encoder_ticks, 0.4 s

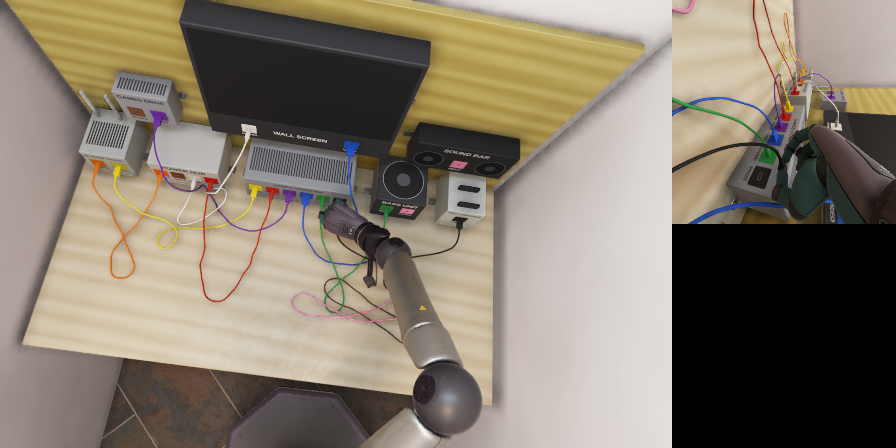R joints 32 54 32 85 -120 -30 7, 712 10 112, 73 1 -68, 2 100 3, 4, tips 18 33 106, 20 59 108, 6 46 62, -10 43 55, -22 42 50. Torso joints 620. Base. Camera 313 88 1158, 33 -7 -94, 11 -99 11
2417,2661,2409,3010,679,1709,2123,4,18,33,106,20,59,108,6,46,62,-10,43,55,-22,42,50,620,0,0,2048

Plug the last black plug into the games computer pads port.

2430,2700,2425,3005,696,1721,2075,0,19,41,102,21,50,103,6,45,62,-11,43,55,-21,41,51,620,0,0,2048
